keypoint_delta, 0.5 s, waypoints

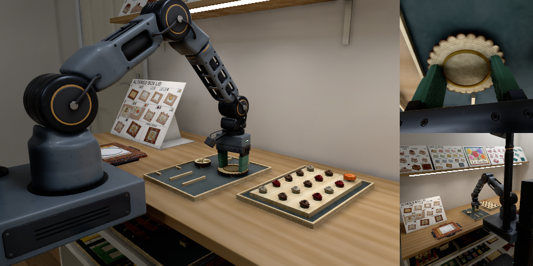R 101 333 991, 0 100 0, -80 0 60, 62. Base. Camera 1165, 0 22 97, 100 1 0

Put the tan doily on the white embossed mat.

R478469510496500503503500498
